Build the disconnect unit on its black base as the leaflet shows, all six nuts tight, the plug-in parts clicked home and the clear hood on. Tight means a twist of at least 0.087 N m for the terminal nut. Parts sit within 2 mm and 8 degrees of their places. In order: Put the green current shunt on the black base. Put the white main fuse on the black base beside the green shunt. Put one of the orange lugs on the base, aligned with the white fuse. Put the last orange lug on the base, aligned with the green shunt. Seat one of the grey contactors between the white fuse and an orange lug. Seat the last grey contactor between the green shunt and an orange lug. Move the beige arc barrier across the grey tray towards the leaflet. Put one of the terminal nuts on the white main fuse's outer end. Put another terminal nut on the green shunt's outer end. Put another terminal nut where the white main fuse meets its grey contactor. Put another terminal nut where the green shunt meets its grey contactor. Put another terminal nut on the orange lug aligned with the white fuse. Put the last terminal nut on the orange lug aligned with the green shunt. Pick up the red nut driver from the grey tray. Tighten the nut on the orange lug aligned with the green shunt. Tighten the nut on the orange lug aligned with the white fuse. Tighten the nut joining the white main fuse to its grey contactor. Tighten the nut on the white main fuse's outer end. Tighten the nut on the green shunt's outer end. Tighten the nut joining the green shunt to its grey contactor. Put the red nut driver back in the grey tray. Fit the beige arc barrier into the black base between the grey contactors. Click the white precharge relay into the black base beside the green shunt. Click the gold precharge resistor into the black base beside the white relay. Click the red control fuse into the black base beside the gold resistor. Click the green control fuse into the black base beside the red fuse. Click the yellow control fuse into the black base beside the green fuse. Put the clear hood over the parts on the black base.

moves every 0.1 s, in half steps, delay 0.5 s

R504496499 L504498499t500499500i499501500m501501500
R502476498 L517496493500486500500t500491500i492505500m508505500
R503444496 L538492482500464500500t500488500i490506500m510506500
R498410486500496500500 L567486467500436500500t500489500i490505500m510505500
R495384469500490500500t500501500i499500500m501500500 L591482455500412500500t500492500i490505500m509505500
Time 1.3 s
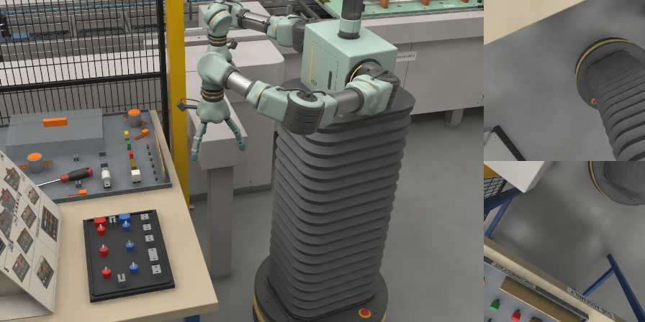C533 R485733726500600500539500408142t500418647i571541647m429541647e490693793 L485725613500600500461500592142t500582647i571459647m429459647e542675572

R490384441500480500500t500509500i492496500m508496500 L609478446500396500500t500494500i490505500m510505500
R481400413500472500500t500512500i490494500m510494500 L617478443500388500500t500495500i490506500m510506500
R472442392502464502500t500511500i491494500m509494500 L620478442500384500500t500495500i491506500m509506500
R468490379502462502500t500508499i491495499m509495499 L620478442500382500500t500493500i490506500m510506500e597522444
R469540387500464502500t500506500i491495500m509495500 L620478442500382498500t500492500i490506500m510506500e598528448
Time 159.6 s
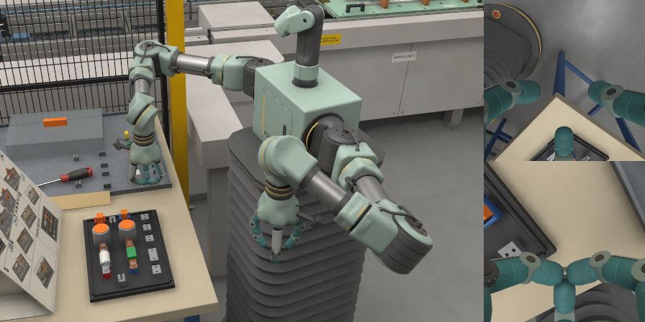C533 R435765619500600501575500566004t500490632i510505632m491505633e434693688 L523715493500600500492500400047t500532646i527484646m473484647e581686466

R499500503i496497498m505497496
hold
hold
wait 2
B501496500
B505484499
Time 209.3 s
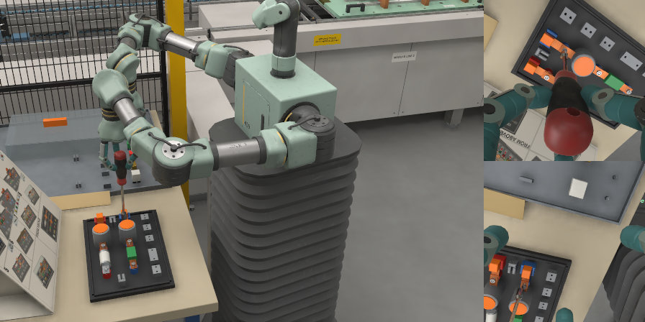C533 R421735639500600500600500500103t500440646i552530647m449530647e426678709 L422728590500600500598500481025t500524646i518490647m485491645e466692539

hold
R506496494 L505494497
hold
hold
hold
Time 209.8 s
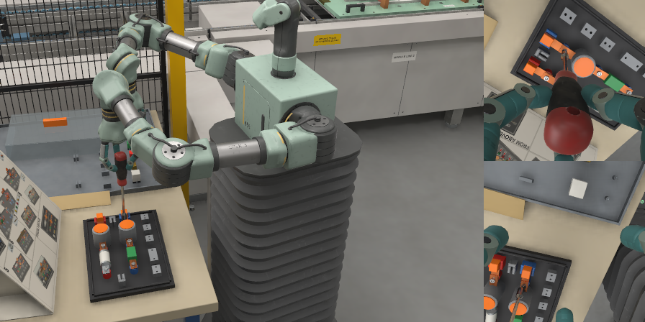C533 R421735639500600500600500500103t500440646i552530647m449530647e426678709 L422729590501600500598499481026t500525647i518490647m485491646e466692539

hold
L507498503
L509500506
L509508506
L508514504500508500500t501482492m516512490
L506514501500548500500
L504508499500594500500
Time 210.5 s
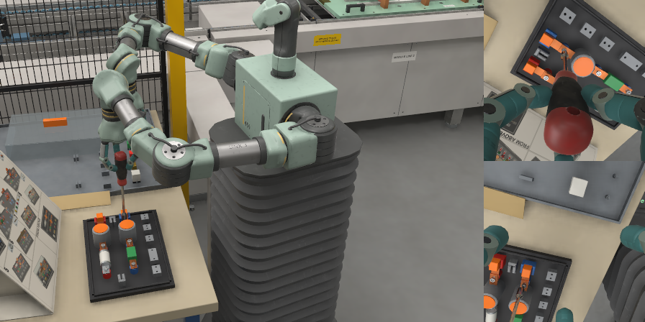C533 R421735638500600500600500500103t500440646i552530647m449530647e426678708 L422728590501600500598499481026t500525647i518490647m485491646e466692539

L503502498500632500500t501481491i478515486m518512489
L503502498500650500500t501478490i475517484m520513487
L501502497500656500500t501476488i473518481m523515484e502472496
L499502496500658500500t501475487i471519479m524516483
L499502496502658499500t501475487
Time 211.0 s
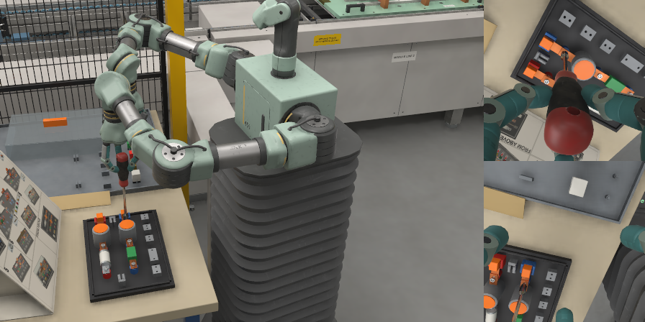C533 R422735638500600500600500500103t500440646i552530647m449530647e426678708 L423730591500600500595500470026t500525647i518490647m485491646e466692539

L500502493502660499500t501476488
L501502494502660499500
L501502494501660502500
L501502494501658502500
L501502494501658502500e505478497
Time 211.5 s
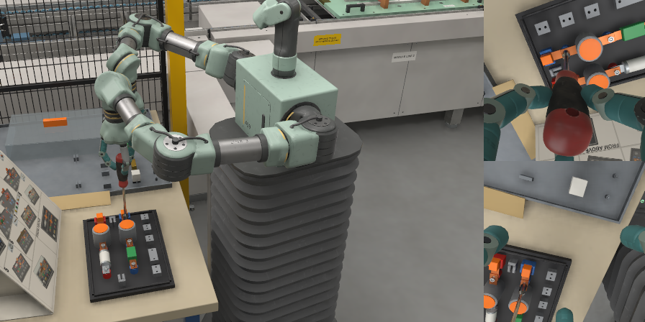C533 R422735638500600500600500500103t500440646i552530647m449530647e426678708 L423730591500600499526499404025t500524646i517490647m485491646e467685538

L502502496500658500500
L502502496502660499500
L503502498500660500500t501476488i473520480m524515484
L503502498502660499500
L503502498500658500500
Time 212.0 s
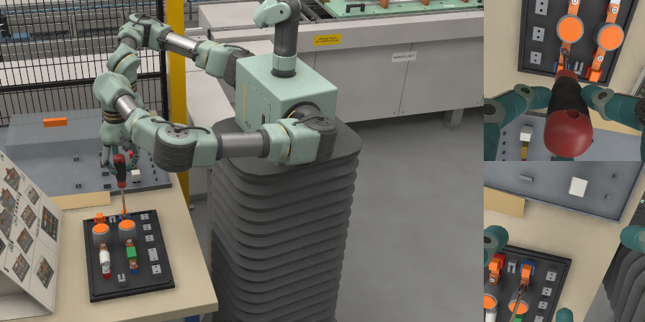C533 R422735638500600500600500500103t500440646i552530647m449530647e426678708 L423731590500600500428499430025t500524646i517490647m485491646e468678536

L503502498500658500500e502486503
L503502498500658500500
L503502498502660499500
L503502498502660499500
L503502498500660500500
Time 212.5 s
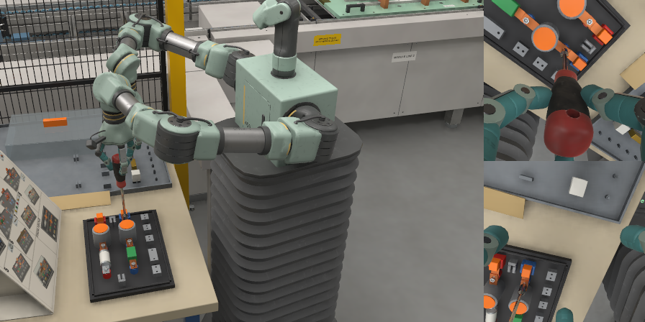C533 R422735638500600500600500500103t500440646i552530647m449530647e426678708 L423731590500600500404500530025t500524646i517490647m485491646e469673537

L503500498500658500500
L503500498500658500500
L503500498500658500500
L503500498500648500500e499496506
L503496498500598500500
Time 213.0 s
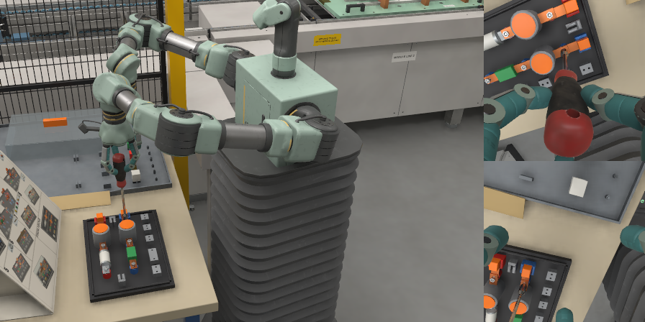C533 R422735638500600500600500500103t500440646i552530647m449530647e426678708 L422731590500600500480500598025t500524646i517490647m485491646e470669537

L503492498499534498500
L503490498500454500500
L504490499500394500500t501481492i479517486m516512490
L504492499500356500500t501483492i480516487m515511491
L504496499500342500500t501480491i477518484m517512489
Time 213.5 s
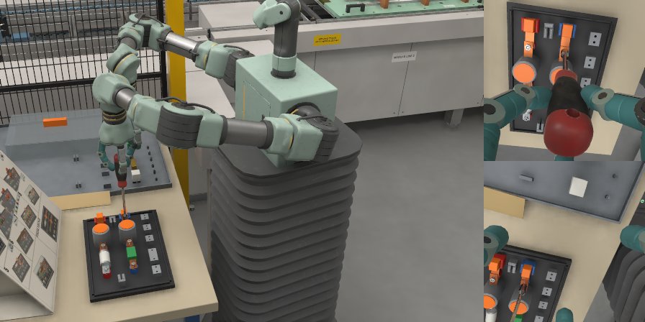C533 R422735638500600500600500500103t500440646i552530647m449530647e426678708 L422731590500600500574500567025t500524646i517490647m485491646e471666538

L503496498500336500500t501477489i474519482m520513487
L504498499500336500500t501474487i472520479m523514485e495524496
L503498498500334500500t501474487
L504498499500334500500t501475487
L503496498500334500500t501475488
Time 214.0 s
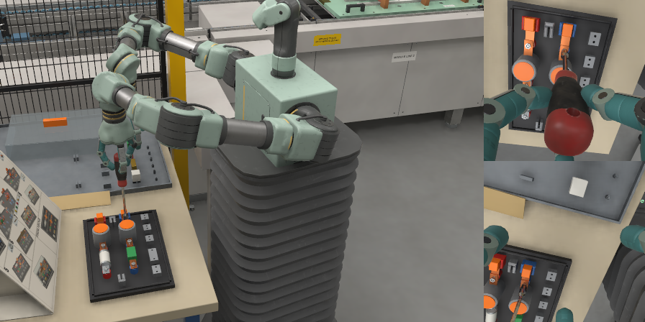C533 R422735638500600500600500500103t500440646i552530647m449530647e426678708 L422730590500600500540500591026t500525646i517490647m484492646e471667538

L504496499500336500500e493528500
L504496499500336500500
L504496499500336500500
L504498499500334500500
L504498499500334500500
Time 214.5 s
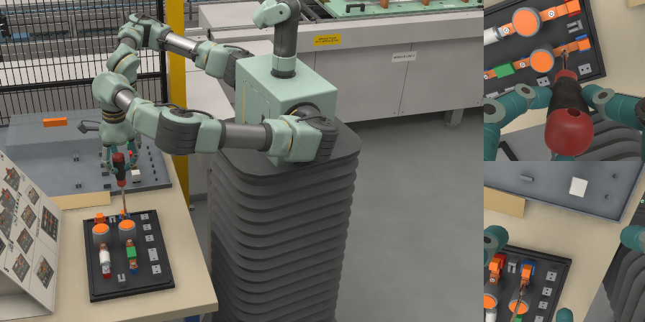C533 R421735638500600500600500500103t500440646i552530647m449530647e426678708 L422730589500600500445500583025t500525646i517490647m485491646e470670537

L504498499500334500500e490532507
L502498499500336500500
L503496501500336500500
L502496499500336500500
L504496499500336500500e493536507
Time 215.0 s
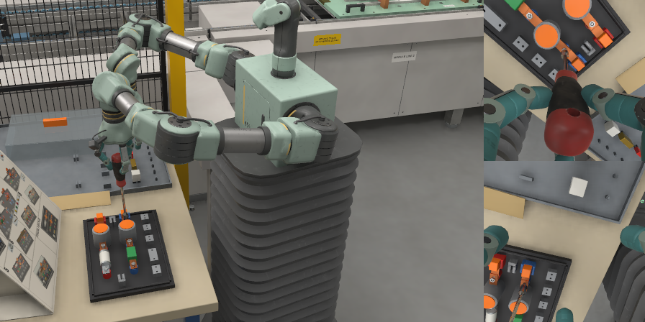C533 R422735638500600500600500500103t500440646i552530647m449530647e426678708 L422730589500600500403500476025t500525646i517490647m485491646e469676536

L504498499499334498500
L504498499500334500500
L504498499500334500500
L504496499500336500500t501475488i472521479m521514486
L504496499500344500500e491538516
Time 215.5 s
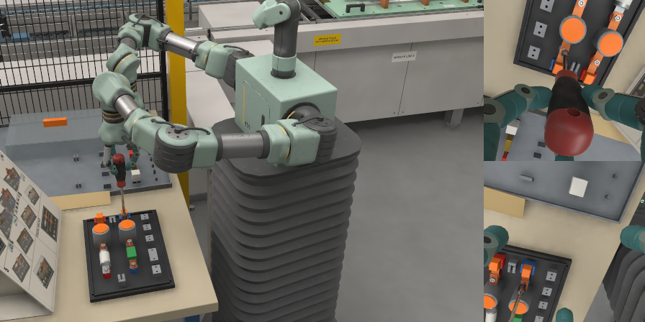C533 R421735638500600500600500500103t500440646i552530647m449530647e426678708 L422730589500600500479500402025t500525646i517490647m485491646e468682536

L504496499500386500500
L503498498500434500500
L503498498
Lt501478489i475520482m518512488
Lt501482492i480517487m513509493
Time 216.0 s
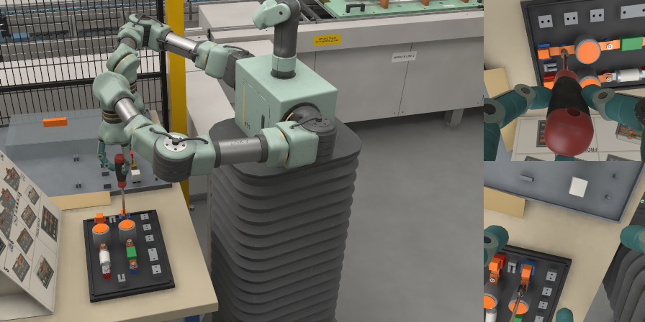C533 R421735638500600500600500500103t500440646i552530647m449530647e426678708 L423730589500600500579500438025t500525646i517490647m485491646e467689538

Lt501482492
L504496502t501480491i480518486
L505498504t501480491
L503502505
L504506502
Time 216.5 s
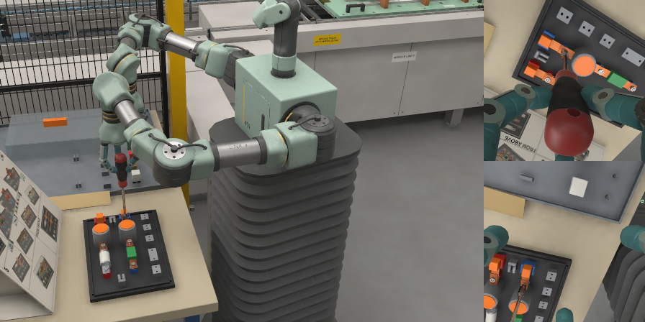C533 R421735638500600500600500500103t500440646i552530647m449530647e426678708 L422730589500600500596500473025t500525646i517490647m485492646e466691538

L503508501500524500500
L504506499500570500500
L504504499500614500500t501479490i478519485m515510491
L503504498500642500500t501477488i476520482m517512489
L503504498500654500500t501475487i473521480m520513487
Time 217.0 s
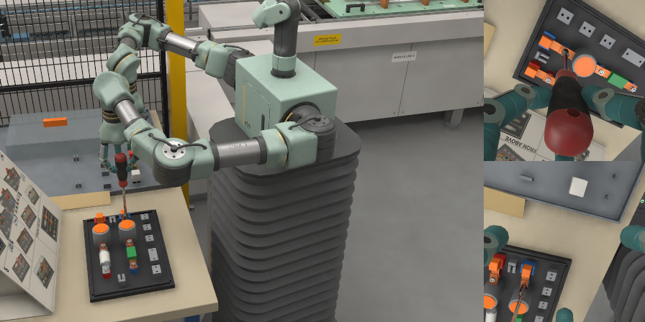C533 R422735638500600500600500500103t500440646i552530647m449530647e426678708 L423730590500600500596500473026t500525646i517490647m484491646e466692539

L502504496500656500500t501475487i472522478m521514486
L502502496500658500500t501476488i473522479e506472494
L502502496500658500500t501476488i474521480
L502502496500658500500
L502502496500658500500
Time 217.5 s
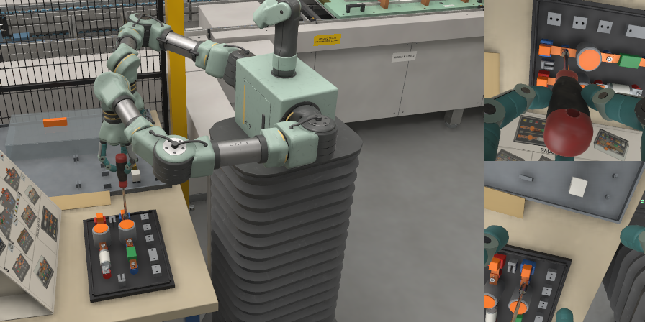C533 R422735638500600500600500500103t500440646i552530647m449530647e426678708 L423731590500600500567500426025t500524646i517490647m485491646e467687538

L503502498502658499500
L503502498502658499500
L503502498500658500500e504480499
L502502496501658502500
L503502498500658500500
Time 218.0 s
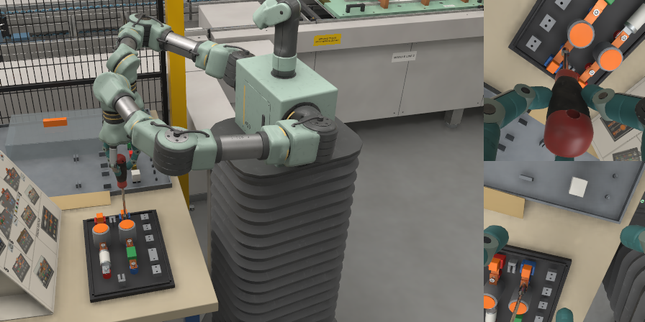C533 R422735638500600500600500500103t500440646i552530647m449530647e426678708 L423731590500600499478499402025t500524646i517490646m485491646e468682537

L503502498500658500500
L503502498500658500500
L503502498502658499500
L503502498502658499500
L503502498502658499500t501475488i474522481m520513487e501490504
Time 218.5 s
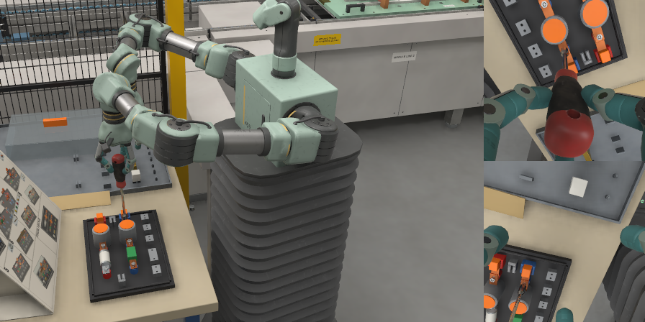C533 R422735638500600500600500500103t500440646i552530647m449530647e426678708 L422731590500600500402500482025t500524646i517490646m485492646e469675537

L504502499500658500500
L506502498500658500500
L506502498500658500500
L505502497500658500500
L503502498500658500500
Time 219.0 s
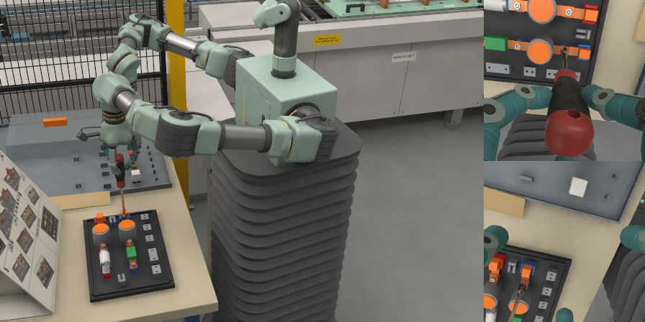C533 R422735638500600500600500500103t500440646i552530647m449530647e426678708 L422731590500600500436500577025t500524646i517490646m485492646e470670537

L503502498500658500500
L503498498500626500500
L503494498499568498500
L503492498499492498500
L504492499500420500500t501478489i477521483m516512490e496512501
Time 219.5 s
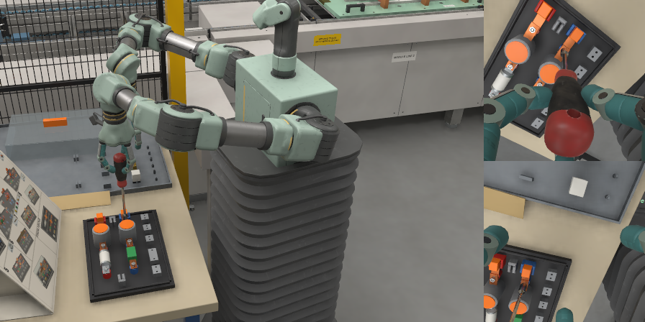C533 R422735638500600500600500500103t500440646i552530647m449530647e426678708 L422731590500600500536500593025t500524646i517490646m485491646e471667538

L504492499500372500500t501482492i481519486m511509493
L504494499500346500500t501481492i479520485m513509493
L503496498500338500500t501477489i476521482m516511491
L503496498500336500500t501474486i473522479m519512488
L504498499500336500500t501473486i472523478m520513487
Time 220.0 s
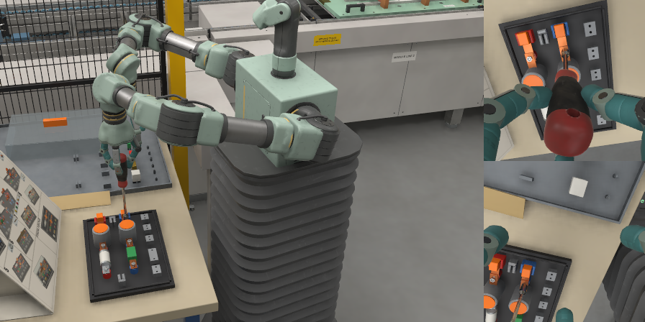C533 R421735638500600500600500500103t500440646i552530647m449530647e426678708 L422730589500600500579500561025t500524646i517490647m485491646e471665539

L504498499500336500500t501475487e493526497
L504496499500334500500t501475488i474522480
L503496498498334501500
L503496498498334501500
L504498499498336501500
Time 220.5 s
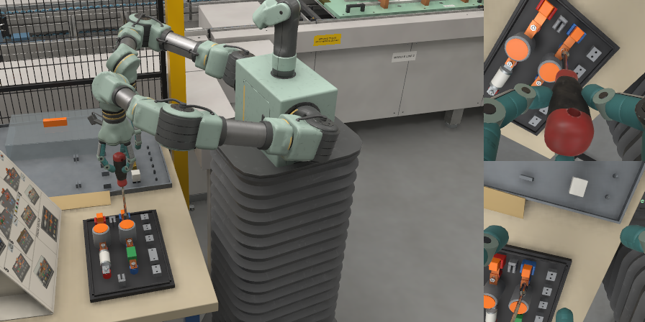C533 R422735638500600500600500500103t500440646i552530647m449530647e426678708 L422730590500600500490500599025t500525646i517490647m485491646e470668538

L503496501501336502500e493532500
L504498499500336500500
L503496498500334500500
L503498498500334500500
L503496501500334500500
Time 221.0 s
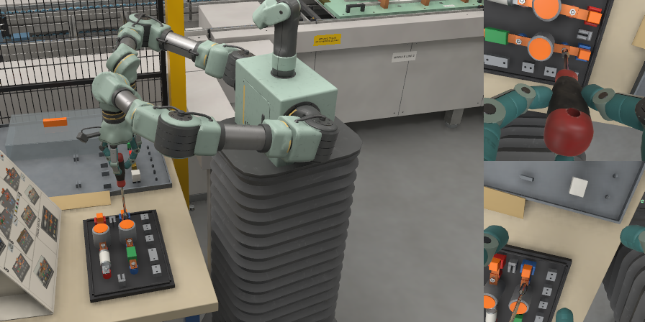C533 R421735638500600500600500500103t500440646i552530647m449530647e426678708 L422730589500600500410500544025t500525646i517490647m485492646e470671537

L503498501500336500500
L504498499500336500500t501475488m519513488e493538504
L504498499500336500500t501475487
L504498499500336500500t501475487i474523479
L504496499500334500500t501475488
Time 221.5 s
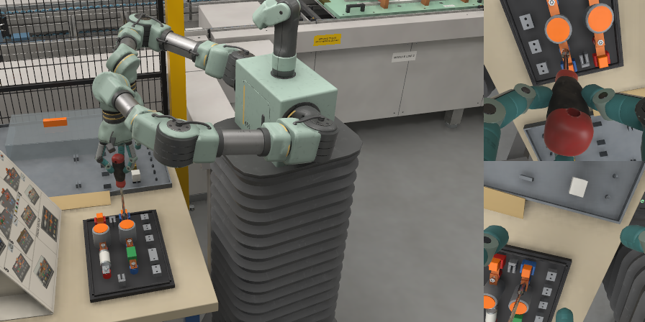C533 R421735638500600500600500500103t500440646i552530647m449530647e426678708 L422730589500600500421500439025t500525646i517490647m485492646e469677536

L503496498500334500500t501475487m518513488
L504496499500334500500t501475488i474522480
L504498499500362500500t501475488e493536512
L503498501500410500500t501475487i474523479
Lt501475487
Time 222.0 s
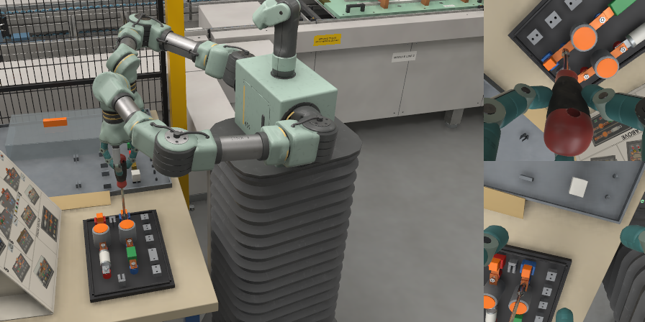C533 R422735638500600500600500500103t500440646i552530647m449530647e426678708 L422730590500600500530500405025t500525646i517491647m485492646e467685537

Lt501475488
Lt501481492i481520486m512509494
Lt501482492i482519487m510508494
Lt501482492i480520485
Lt501479491
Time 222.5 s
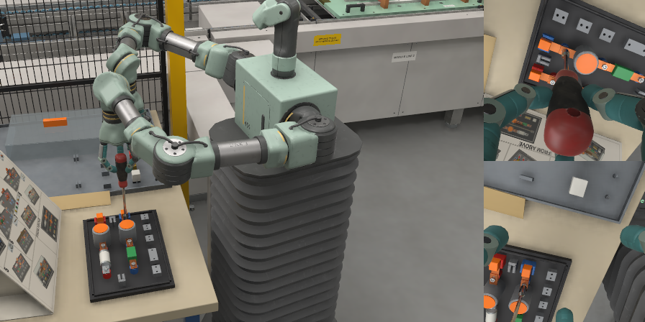C533 R421735638500600500600500500103t500440646i552530647m449530647e426678708 L423730590500600500594500467025t500525646i517491647m485492646e467690538

L503498501t501479491
L503502501t501479490
L503506501500508500500
L503506501500546500500
L504502499500592500500
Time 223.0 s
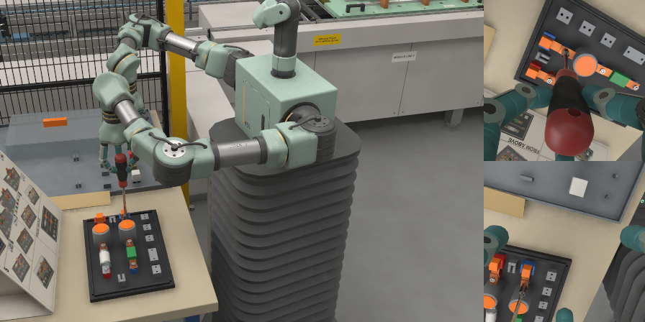C533 R422735638500600500600500500103t500440646i552530647m449530647e426678708 L422730590500600500595500470026t500525646i517491647m484492646e467691538

L503502498500630500500t501478490i478521483m514510492
L503502498500650500500t501475488i475522480m517512490
L503502498500656500500t501474487i473523478m519513488
L503502498500658500500t501475488
L503502498500658500500t501475488i475522480e505472497
L503502498500658500500t501475487
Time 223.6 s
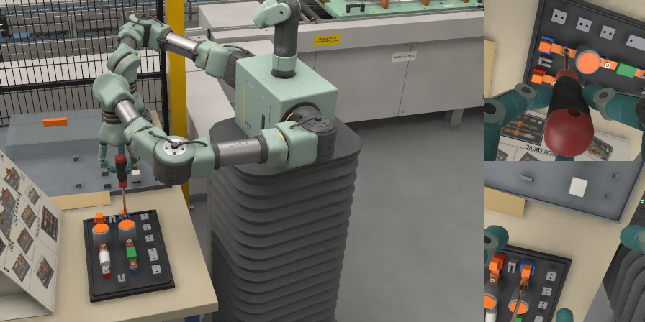C533 R422735638500600500600500500103t500440646i552530647m449530647e426678708 L422731590500600500579500438026t500525646i517491647m484492646e467688538

L503502498500658500500
L505502497500658500500t501475487
L505502497502658499500t501475487
L505502497502658499500t501475487e505484497
L503502498502658499500t501475488
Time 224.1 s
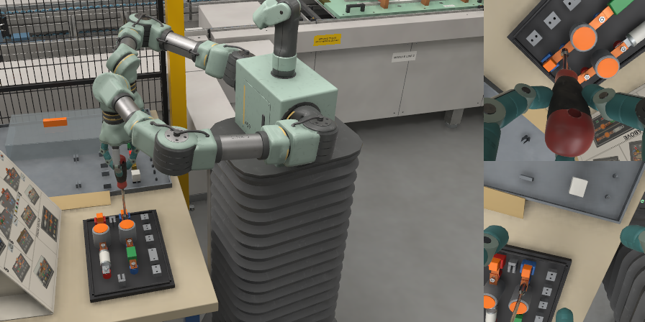C533 R422735638500600500600500500103t500440646i552530647m449530647e426678708 L422731590500600499485500401025t500525646i517491646m485492645e468681537

L503502498501658502500
L503502498501658502500
L503502498500658500500
L503500498500658500500
L503500498500658500500
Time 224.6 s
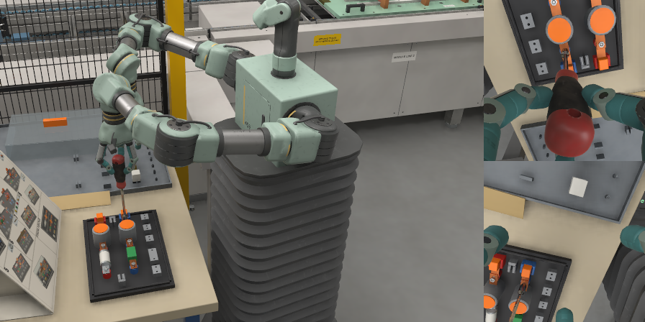C533 R422735638500600500600500500103t500440646i552530647m449530647e426678708 L423731590500600500411500455025t500525646i517491646m485492645e469676537

L504500499502658499500
L504500499500658500500
L504500499500658500500e501492504
L504500499500658500500
L503500498500658500500t501475488i475523480m518512489
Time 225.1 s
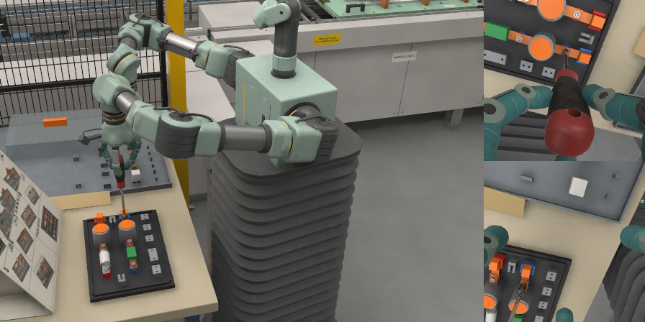C533 R422735638500600500600500500103t500440646i552530647m449530647e426678708 L422731589500600500423500564025t500525646i517491646m485492645e470671537

L503500498500656500500
L503500498500656500500
L504500499500646500500
L503496498t501475488
L503490498500532500500t501475488
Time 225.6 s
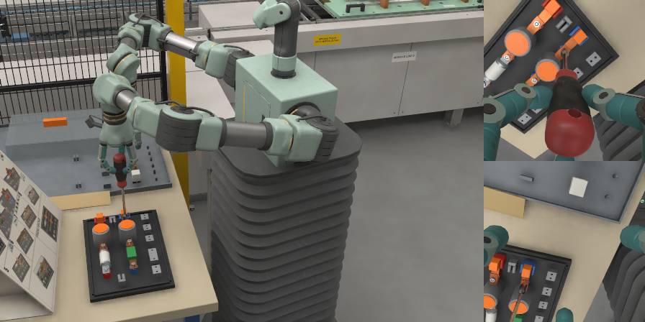C533 R422735638500600500600500500103t500440646i552530647m449530647e426678708 L423731589500600500519500598025t500525646i517491646m485492645e471668537

L503490498500452500500t501475487
L504490499500392500500t501480491i481520486m511509494
L504494499500356500500t501481492i482518487m510508494e494516502
L504496499500340500500t501479491i478521484m513510493
L504496499500336500500t501475488i475522481m516511490
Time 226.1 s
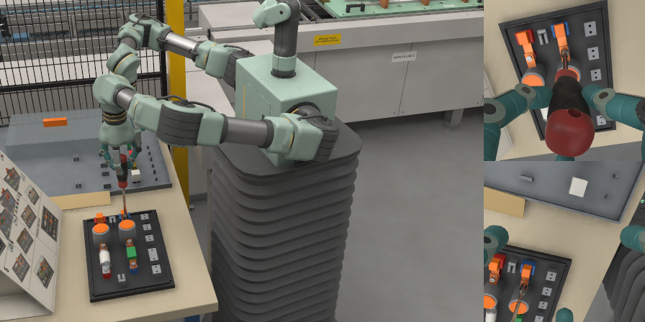C533 R422735638500600500600500500103t500440646i552530647m449530647e426678708 L423731589500600500585500552025t500525646i517491646m485492645e471665538

L502496499500336500500t501472485i473523478m519513488
L503496501500336500500t501474487
L503498498500336500500t501475487i474523479e493526497
L504498499500334500500t501475487i475522480
L504496499500334500500
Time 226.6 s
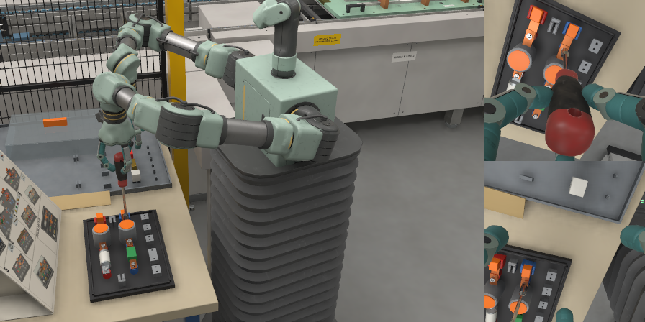C533 R422735638500600500600500500103t500440646i552530647m449530647e426678708 L423730589500600500515500599026t500525646i517491647m484492646e471667538

L504496499500334500500
L504496499500336500500t501475487i474523479
L504496499498336501500t501475487e494532499
L504498499498336501500t501475488i474523480m518512489
L504498499500334500500
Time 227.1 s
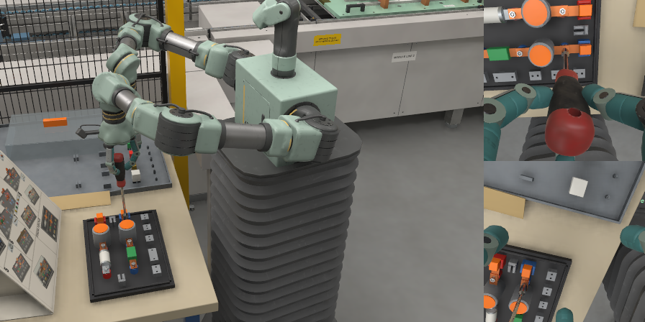C533 R421735638500600500600500500103t500440646i552530647m449530647e426678708 L423730589500600500418500557025t500525646i517491646m485492646e470671537

L502498499500334500500
L502498499500334500500t501475488i475523480
L502498499500336500500t501475488
L504496499500336500500t501475488
L504496499500336500500t501475488
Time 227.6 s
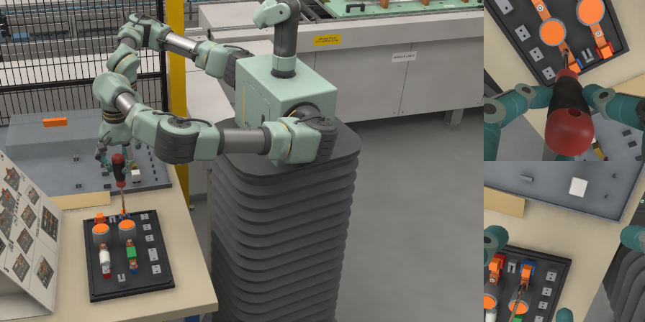C533 R422735638500600500600500500103t500440646i552530647m449530647e426678708 L423730589500600500408500462025t500525646i517491647m485492646e469675536

L504496499500336500500t501475488
L504498499500334500500t501475488e491540511
L503498498500334500500t501475488
L504498499500342500500t501475487
L504498499500386500500t501475487m517512489
